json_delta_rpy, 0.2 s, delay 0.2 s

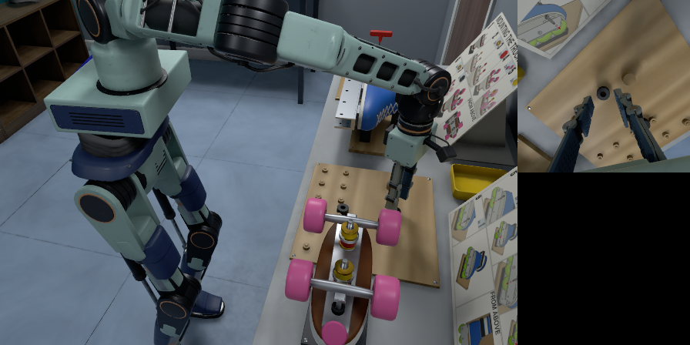R 620 -27 58, 0 0 -100, -53 -85 -1, 41. Base. Camera 462 -741 684, -17 76 -63, 98 18 -4

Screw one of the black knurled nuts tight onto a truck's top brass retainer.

{"arm": {"position": {"x": 0.2, "y": 0.4, "z": -14.8}, "rotation": {"roll": -0.4, "pitch": -0.2, "yaw": 0.0}}}
